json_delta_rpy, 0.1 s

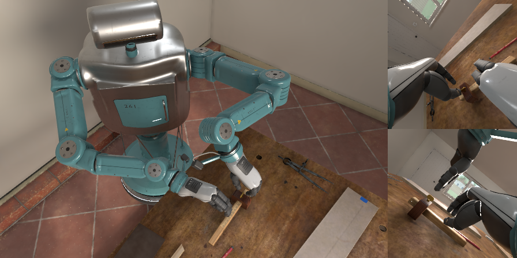R 631 232 919, 37 57 -73, 52 52 68, 16, tips 15 31 124, 21 62 126, 4 62 125. L 599 294 961, -7 7 -99, -70 -71 0, 7, tips 15 -31 125, 15 -63 125, 6 -43 74. Camera 953 106 1685, -63 8 -77, 13 99 0

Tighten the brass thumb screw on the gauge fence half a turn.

{"right": {"position": {"x": 1.3, "y": 1.1, "z": -6.4}, "grip": 0.16}, "left": {"position": {"x": 0.2, "y": 0.6, "z": -7.1}}}
